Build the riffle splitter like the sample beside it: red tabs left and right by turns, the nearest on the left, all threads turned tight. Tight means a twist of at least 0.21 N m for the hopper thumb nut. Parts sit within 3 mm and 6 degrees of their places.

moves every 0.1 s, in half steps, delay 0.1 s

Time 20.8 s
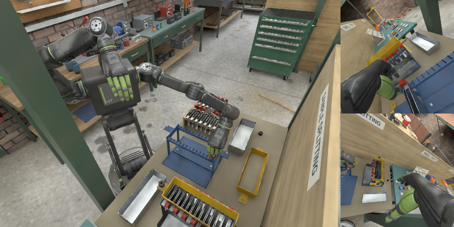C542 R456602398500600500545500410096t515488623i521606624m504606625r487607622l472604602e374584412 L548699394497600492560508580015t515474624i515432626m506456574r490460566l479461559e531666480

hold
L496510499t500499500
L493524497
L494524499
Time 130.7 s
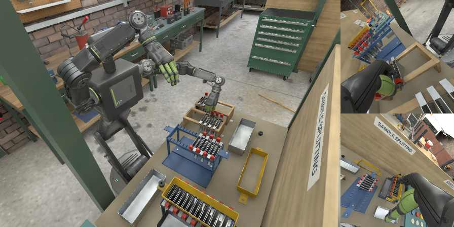C542 R494602418500600501577500436096t515488623i521606624m504606625r487607622l472604602e413584398 L562726506501600500555500583003t515467625i516441626m507456575r490460566l479461559e516671563

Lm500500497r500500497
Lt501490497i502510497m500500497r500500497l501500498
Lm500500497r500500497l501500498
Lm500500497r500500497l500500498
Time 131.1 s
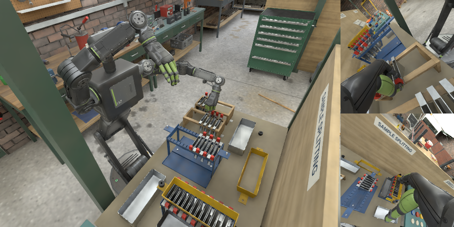C542 R494602418500600501577500436096t515488623i521606624m504606625r487607622l472604602e413584398 L562726506501600500555500583002t515467624i516442625m506456571r490460562l479461556e516671563

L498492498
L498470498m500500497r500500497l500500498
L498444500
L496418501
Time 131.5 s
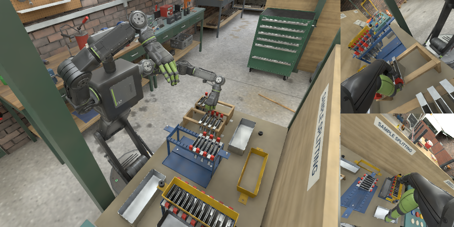C542 R494602418500600501577500436096t515488623i521606624m504606625r487607622l472604602e413584398 L562724506501600500555500583002t515466624i516442626m506456568r490460560l479461554e516670563

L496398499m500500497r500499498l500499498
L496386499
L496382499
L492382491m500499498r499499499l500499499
